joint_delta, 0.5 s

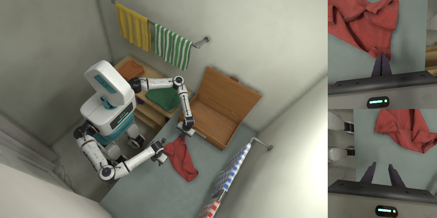R joints 97 19 -93 90 -85 91 -18, 470 -51 958, 3 -3 -100, 100 -1 3, 47. L joints 90 48 -103 91 94 -74 -49, 497 254 847, -1 -8 -100, -100 1 1, 3. Torso joints 355. Base. Camera 682 -361 2303, -27 44 -86, 80 59 5

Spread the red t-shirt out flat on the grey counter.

R453404517429497440522496 L500500500500500500500499 B500500500
